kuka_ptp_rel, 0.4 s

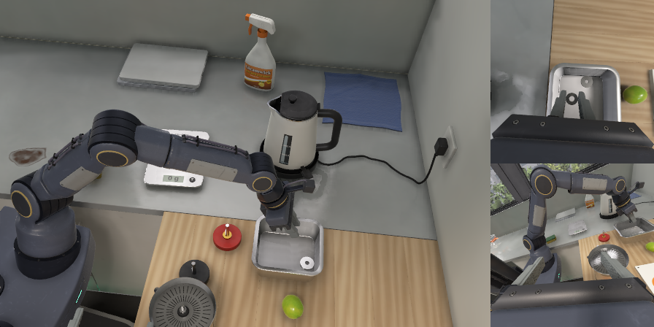R joints 17 19 22 90 39 88 91, 408 -81 1193, -25 89 -38, 95 17 -25, 110. L joints -17 45 -44 71 19 42 162, 662 327 993, 44 5 -90, 12 -99 0, 23. Torso joints 516. Camera 682 -325 1992, -15 63 -76, 96 27 3

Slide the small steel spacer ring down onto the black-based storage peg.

R: PTP_REL {A1 -0.02, A2 0.10, A3 -0.01, A4 -0.08, A5 -0.03, A6 -0.01, A7 0.02}
L: PTP_REL {A1 -13.54, A2 -11.32, A3 -4.68, A4 17.67, A5 -4.75, A6 -4.26, A7 -1.09}
L: GRIP(0.0)
